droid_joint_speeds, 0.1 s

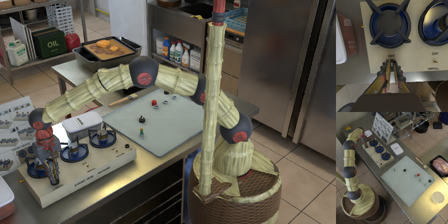R joints -62 38 21 61 0 59 54, 375 650 989, 0 0 -100, 13 -99 0, 9. Torso joints 254. Camera -733 832 1960, 70 -46 -54, -55 -84 1

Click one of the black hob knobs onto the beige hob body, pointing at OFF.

[0.00, 0.01, 0.02, 0.01, 0.00, -0.04, 0.00, 1.00, 0.000]
